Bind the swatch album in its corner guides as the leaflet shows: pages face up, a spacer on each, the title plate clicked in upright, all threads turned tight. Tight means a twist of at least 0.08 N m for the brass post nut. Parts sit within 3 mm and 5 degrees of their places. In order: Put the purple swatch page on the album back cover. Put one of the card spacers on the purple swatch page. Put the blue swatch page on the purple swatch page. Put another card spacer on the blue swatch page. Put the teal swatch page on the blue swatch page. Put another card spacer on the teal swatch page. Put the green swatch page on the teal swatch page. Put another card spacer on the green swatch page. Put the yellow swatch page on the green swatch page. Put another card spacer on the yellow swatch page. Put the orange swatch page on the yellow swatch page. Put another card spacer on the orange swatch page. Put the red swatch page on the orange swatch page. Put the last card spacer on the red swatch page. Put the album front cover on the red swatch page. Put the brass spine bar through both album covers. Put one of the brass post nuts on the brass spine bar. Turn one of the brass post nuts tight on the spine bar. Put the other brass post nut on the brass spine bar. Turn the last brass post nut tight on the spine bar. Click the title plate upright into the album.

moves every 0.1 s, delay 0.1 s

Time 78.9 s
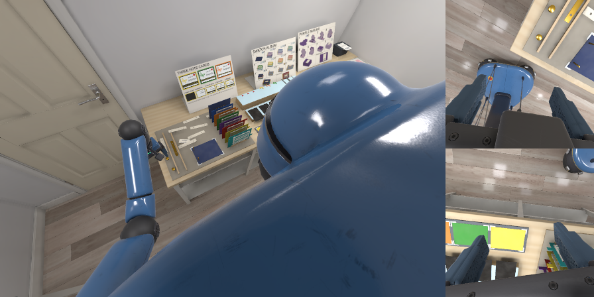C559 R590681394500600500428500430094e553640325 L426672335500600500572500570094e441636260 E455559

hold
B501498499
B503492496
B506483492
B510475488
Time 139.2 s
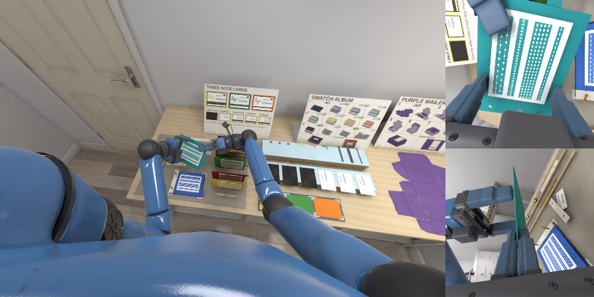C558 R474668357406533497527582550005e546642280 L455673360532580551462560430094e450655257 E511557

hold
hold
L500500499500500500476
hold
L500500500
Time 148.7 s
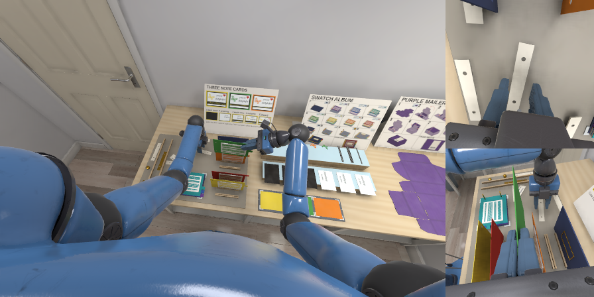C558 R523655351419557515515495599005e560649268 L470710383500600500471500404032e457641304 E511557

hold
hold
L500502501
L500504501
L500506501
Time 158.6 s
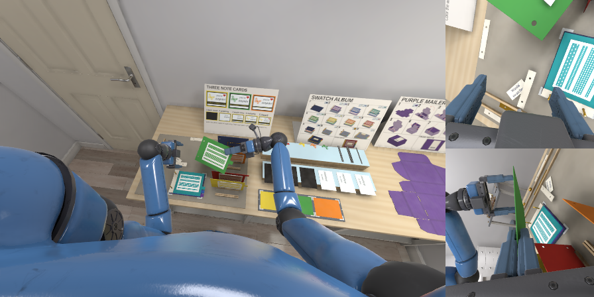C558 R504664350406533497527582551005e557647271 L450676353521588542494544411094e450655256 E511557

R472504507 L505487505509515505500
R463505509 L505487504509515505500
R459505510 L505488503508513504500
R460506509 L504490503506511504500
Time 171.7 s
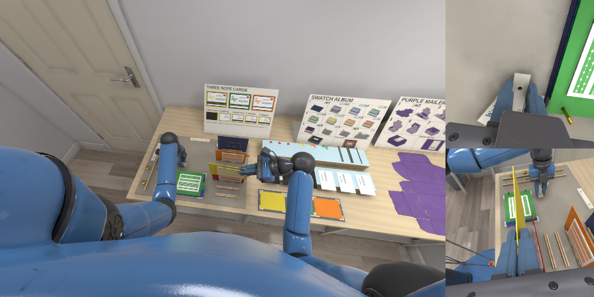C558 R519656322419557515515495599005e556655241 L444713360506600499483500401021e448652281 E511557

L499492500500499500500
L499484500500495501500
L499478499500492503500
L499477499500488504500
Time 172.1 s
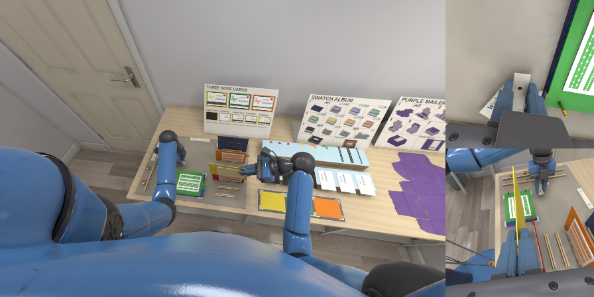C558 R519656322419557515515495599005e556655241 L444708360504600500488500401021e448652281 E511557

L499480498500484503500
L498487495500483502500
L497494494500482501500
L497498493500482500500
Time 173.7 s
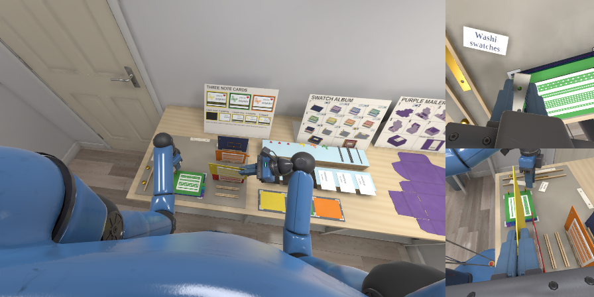C558 R519656322419557515515495599005e556655241 L439701349500600500585500447021e448654270 E511557

L497499493500482500500
L497499493500482500500
L498500492500482500500
L498501493500484500500
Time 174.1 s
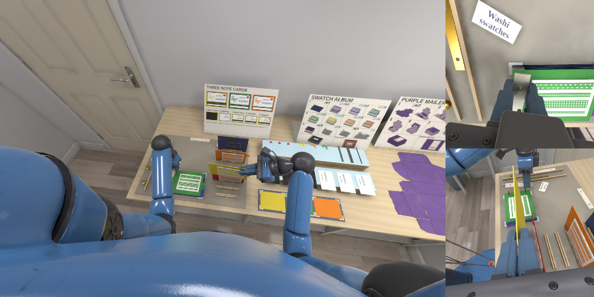C558 R519656322419557515515495599005e556655241 L438701346500600500595500470021e448655268 E511557

L497502494500487500500
L498502495500492500500
L499503496500497500500
L500502498500499500500
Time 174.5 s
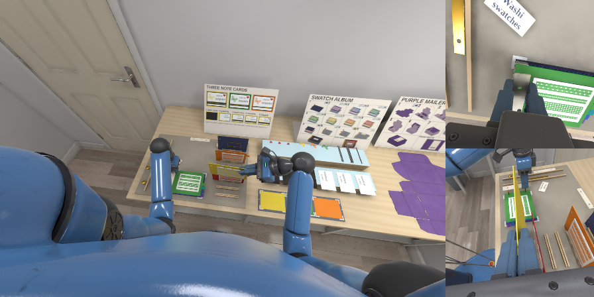C558 R519656322419557515515495599005e556655241 L437702344500600500599500486021e449655265 E511557

hold
hold
L500500500
L500501500
L500503499500501500500
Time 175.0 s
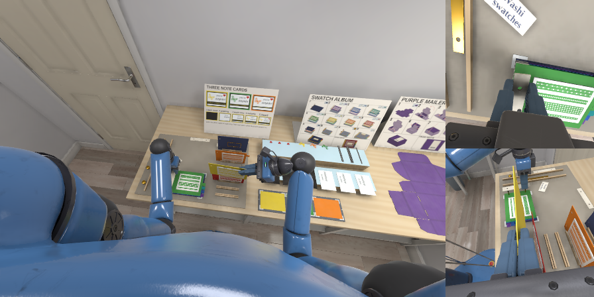C558 R519656322419557515515495599005e556655241 L437702343500600500599500487021e449655265 E511557

L500504499
L500506500
L500508500
L500511500
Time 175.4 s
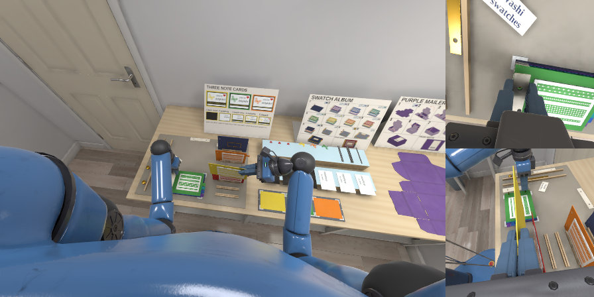C558 R519656322419557515515495599005e556655241 L437705343500600500599500486021e449655265 E511557

L500513500
L500512500
L500509500
L500505499
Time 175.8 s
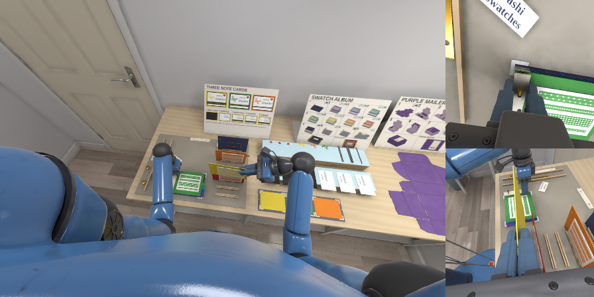C558 R519656322419557515515495599005e556655241 L437710343500600500599500486021e449655264 E511557

L500502499500500500510
L500500500500500500506
hold
L500500500
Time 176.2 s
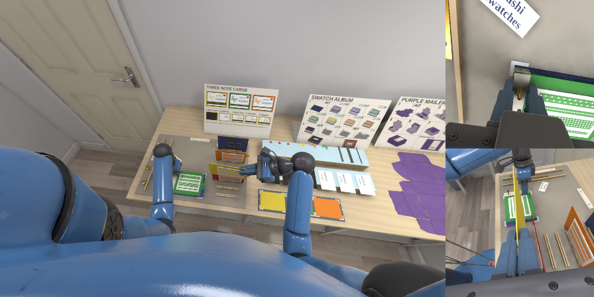C558 R519656322419557515515495599005e556655241 L437711343500600499599500486021e449655264 E511557

hold
hold
hold
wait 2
R498501502498501501500 L500494500
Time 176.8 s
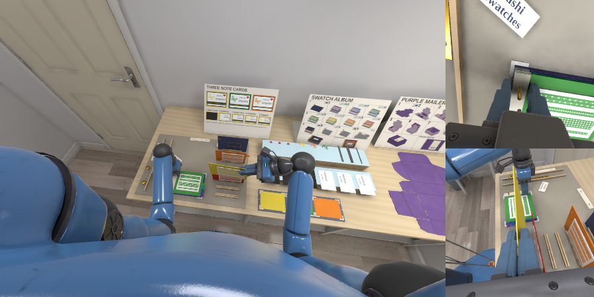C558 R519656322419557515515495599005e556655241 L437711343500600500599500486027e449655264 E511557

R496502505494502502500 L500488500
R495503510490503504500 L501483501501503499500
R493504514486504505500 L502480502502506499540
R492505515484505505500 L503483504503511499540
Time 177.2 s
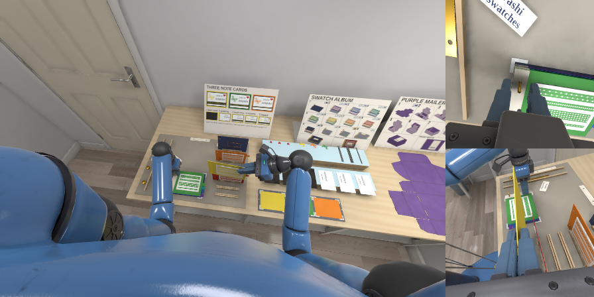C557 R517656324418556512518504598005e557655244 L438706344500600501599500484027e449655265 E511557

R491505516484506505500 L504487505504515499540
R491504516484506505500 L504490505505517498540
R491504516483505505500 L505491505506517498540
R492504516483505505500 L505491506506517499540
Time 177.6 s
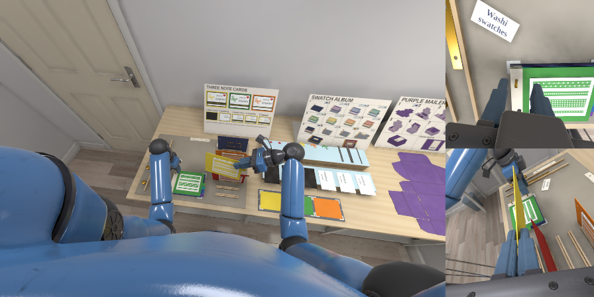C558 R513659331414551506524530592005e557653252 L439700345503600507593499464042e449655264 E511557

R492504516484506506500 L505490506506517500537
R492505517484506506500 L505490505506517500500
R491505516483506505500 L505490505506517500500
R491504516484506505500 L505490505507517500500
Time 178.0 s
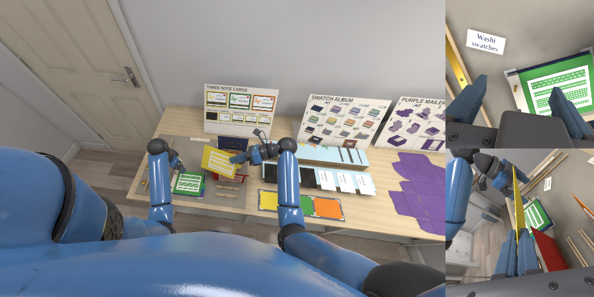C558 R510661339410544500527555579005e557651260 L441695348507599515580503440094e449655262 E511557

R492504516484505505500 L504490505507517500500
R492504516485505505500 L504489505507517501500
R493503514486505504500 L505489505507517501500
R495502510490503503500 L505489504507517502500
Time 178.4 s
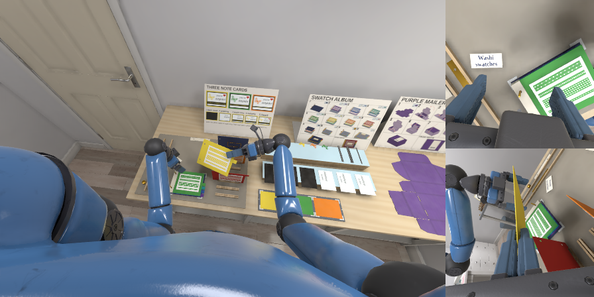C558 R505663347406535497527577558005e557648269 L444690351512597523559512420094e449655261 E511557

R497501506495502502500 L505488504507517502500
L506489503507516502500
L505488503508516503500
R501500499500500500500 L505488503508516503500
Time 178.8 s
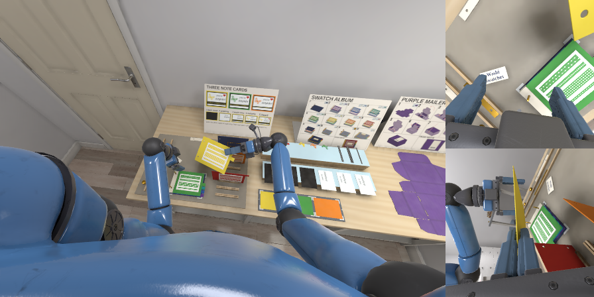C558 R504664349405532497527582551005e557648271 L446686352515594529539522410094e449655260 E511557

L505488504508516503500
R500500500 L505488504508516503500
L505487503508516504500
L505487503508516504500
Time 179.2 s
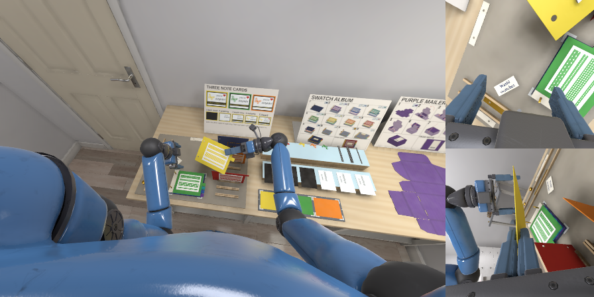C558 R504664349405532497527582551005e557648271 L448680354519591538511536407094e450655258 E511557

R498499500 L505487503508516504500
R490501502 L505487502509515505500
R481503504 L506487502509515505500
R470504507 L505487502509515505500
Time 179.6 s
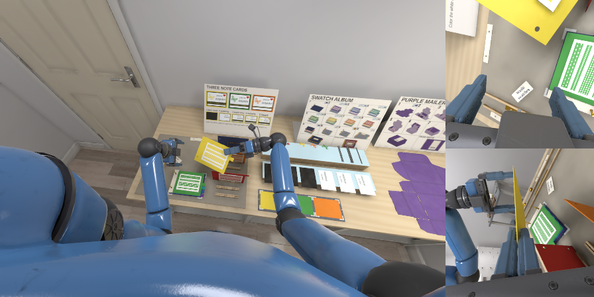C558 R502664350405532497527582551005e556647271 L450675355523587543489547412094e450655257 E511557

R462505509 L504487502509514505500
R459505510 L504489501507512504500
R460506510 L504491501506510504500
R465505508 L502494501504506502500
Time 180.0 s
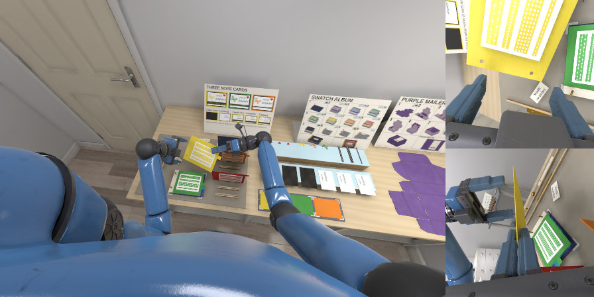C558 R487666353405532497526582551005e551645276 L453669356526583549467555424094e450655256 E511557

R472503506 L501498500
R484502504 L500499499500501500500
R494500502
hold
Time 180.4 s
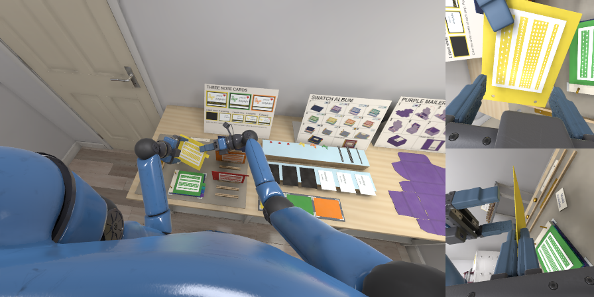C558 R475668356405533497527582551005e546642280 L453668356528582550461557428094e450655256 E511557

hold
hold
hold
L501502502
L502506504501500499500
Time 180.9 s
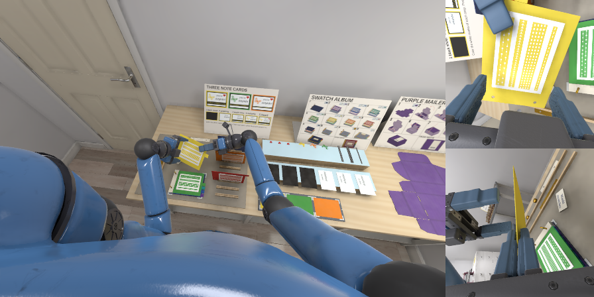C558 R474668357405533497527582551005e546642280 L453668356528582550461557428094e450655256 E511557

L503509507502501497500
L504511508502502497500
L503510507
L502507505501501499500
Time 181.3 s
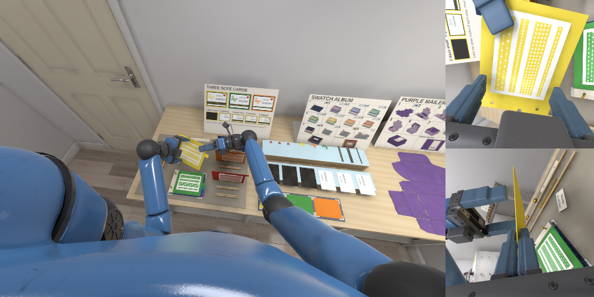C558 R474668357405533497527582551005e546642280 L454672359531580551462560429094e450655256 E511557

L502504503
L501502501
hold
L500500500500499500476
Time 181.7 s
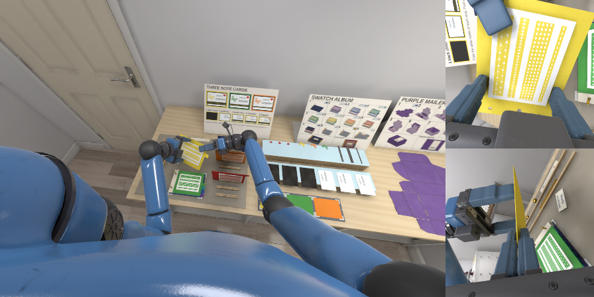C558 R474668357406533497527582551005e546642280 L455674360532579552462561430094e450655256 E511557

hold
L500500500500500500500
hold
hold
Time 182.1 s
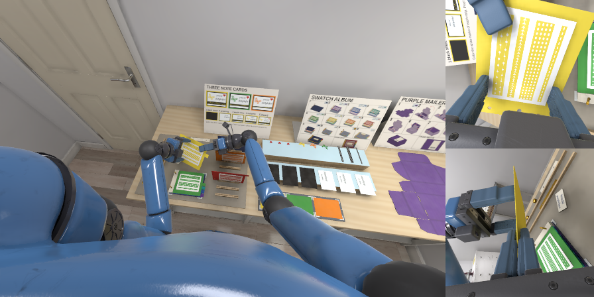C558 R474668357406533498527582551005e546642280 L455674360532579552462561430087e450655256 E511557

hold
R499500499500500500517
hold
hold
hold
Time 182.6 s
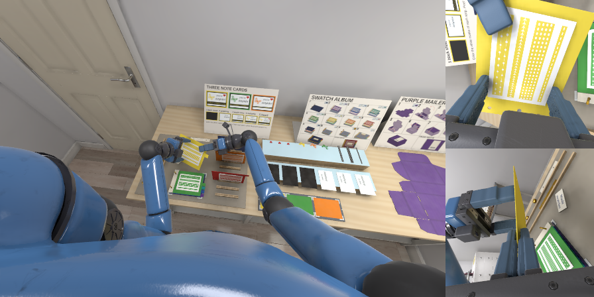C558 R474668357406533498527582551008e546643280 L455674360532579552462561430087e450655256 E511557

hold
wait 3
R501499500
hold
R506498500
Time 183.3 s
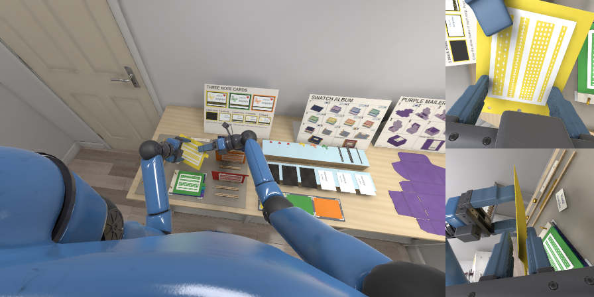C558 R474668357406533498527582551022e546642280 L455674360532579552462561430087e450655256 E511557

R514495500
R523493500501499500500 L500503497498499500500
R531492501503498499500 L499509493494498501500
R534495501506498498500 L498516488490496502500
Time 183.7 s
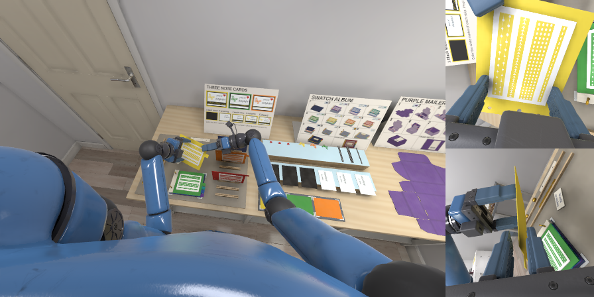C558 R480666357406533497527581552022e548643279 L455675360531580551463560429087e450655256 E511557

R534500500511496497500 L497521482487494503500
R533503499515495495500 L496524479485493504500
R531505500516494494500 L494524478484493505500
R531505500516494495500 L493522476484493506500
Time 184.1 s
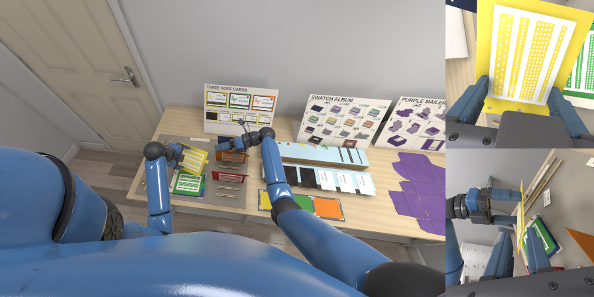C558 R495666357408538498528571565022e553644278 L454684353524590537467544416087e450655255 E511557

R531505500516494495500 L493520476485492506500
R531506500517494494500 L493518476485491506500
R531505500517494494500 L492515476485491507500
R531505501516495495500 L493514477487492507500
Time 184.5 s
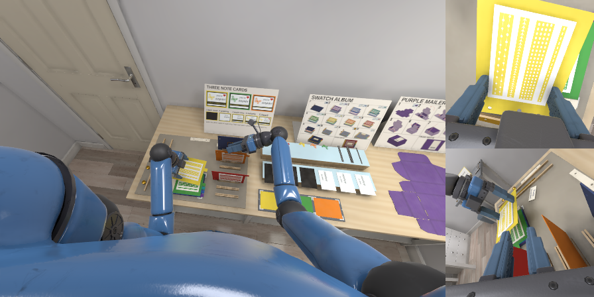C558 R509668357411546501526549583022e558645276 L450693342512598517475520405087e450655255 E511557

R531506501516495495500 L494514480489493507500
R531505500516494494500 L495514485492495505500
R531505500516494494500 L497512492496497502500
R530505501516494495500 L499509497
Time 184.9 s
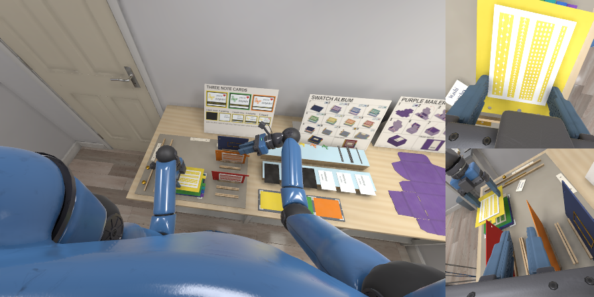C558 R525671357416554507521521596022e562646274 L447700333501600501485501401087e450655254 E511557

R529506501516495495500 L500504500
R523511501513496496500 L500501500500500500500
R514518501508497497500
R506520501504498498500
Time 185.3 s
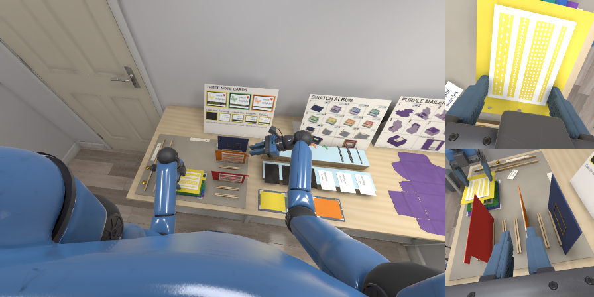C558 R537675357419557513515498599022e565646272 L447702333501600500486500401087e450655254 E511557

R500517500
R498511500
R499505500
hold
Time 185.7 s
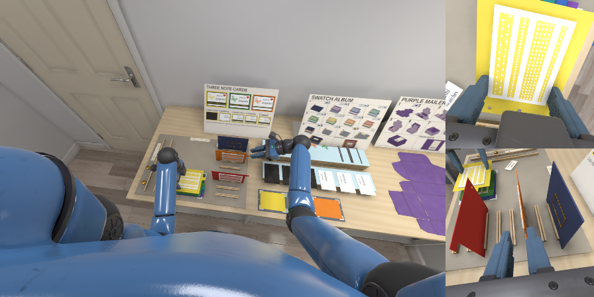C558 R537682357419558513513496599022e565646272 L447702333501600500486500401087e450655254 E511557

hold
R498501501 L500500500
R494503503501501500500 L500501500500500501500
R490507505 L499502500
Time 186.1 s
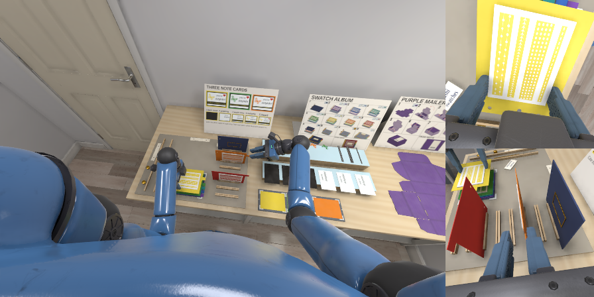C558 R536682358419558513514496599022e565646272 L447702333500600500486500401087e450655254 E511557

R487510506 L499503499
R485511506 L499505499500499500500
R483511504 L500507500
R483511503 L500510500
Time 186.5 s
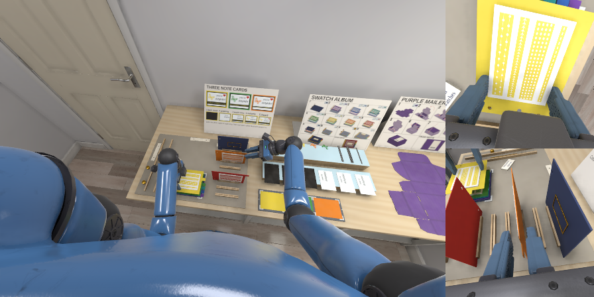C558 R530687360419558514514495599022e563646274 L447704333500600500487500401087e450655253 E511557

R484510502 L500512500
R489507502 L500510500
R494504501 L500507500
R498502500 L500504500
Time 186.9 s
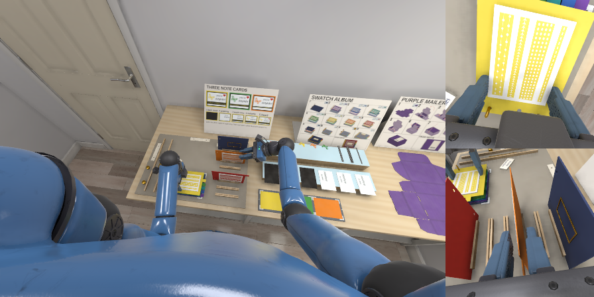C558 R524691361419558514514495599022e561646275 L447709333500600500487500401087e450655253 E511557

hold
R500500500
R500500500500500500478 L500500500500500500510
hold
R500499500
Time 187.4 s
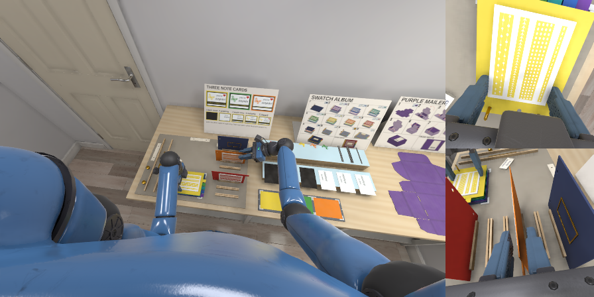C558 R524691361419558514514495599022e561646275 L447710333500600500487500401087e450655253 E511557

hold
hold
hold
hold
